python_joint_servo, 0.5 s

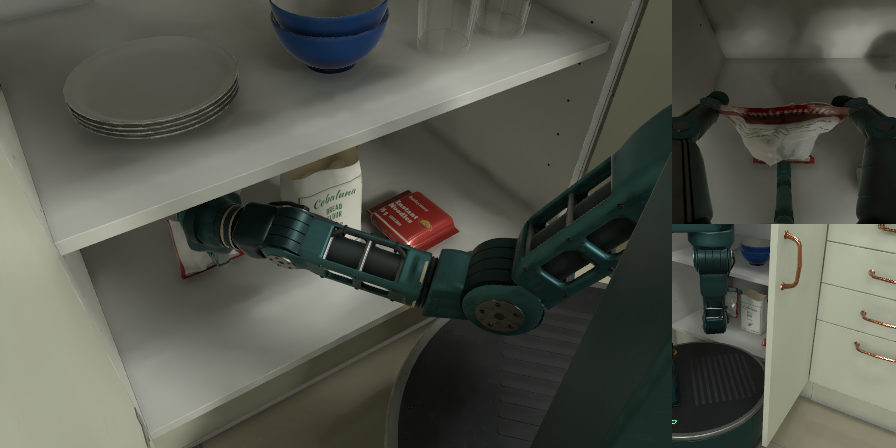R joints -85 21 75 -21 -17 155, 223 610 118, 59 58 -56, 41 -81 -41, 116, tips 0 -75 153, 57 33 153, -51 29 154. Torso joints 62. Camera -367 229 739, 69 19 -69, 25 -97 -2
arm.servo_j([-1.487, 0.369, 1.317, -0.370, -0.299, 2.699])
arm.gripper.move(0.116)
arm.move_thumb(0.000, -0.075, 0.153)
arm.move_index(0.057, 0.033, 0.153)
arm.move_middle(-0.051, 0.029, 0.154)
torso.move(0.062)

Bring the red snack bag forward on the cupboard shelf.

arm.servo_j([-1.488, 0.367, 1.331, -0.364, -0.311, 2.692])
arm.gripper.move(0.104)
arm.move_thumb(-0.001, -0.069, 0.154)
arm.move_index(0.051, 0.024, 0.153)
arm.move_middle(-0.045, 0.026, 0.153)
